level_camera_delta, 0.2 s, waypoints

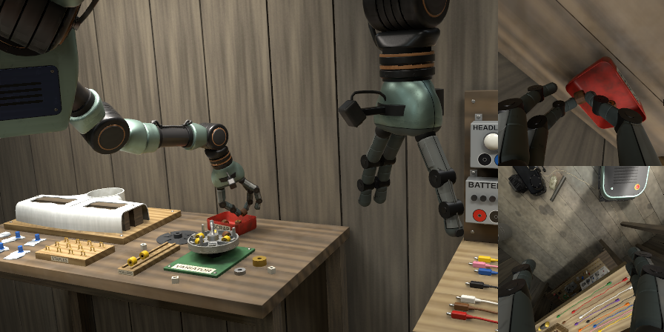R 172 202 671, 0 100 0, -39 0 92, 126, tips 0 -75 146, 12 74 147, -12 74 147. L -52 458 1607, 28 93 23, -95 31 -10, 23, tips 0 14 146, 12 -41 146, -12 -12 147. Base. Camera 1323, -1 21 98, 100 7 0

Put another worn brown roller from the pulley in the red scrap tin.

R500500500500500500500 L497500500493477495485t500497499i500500500m500505498
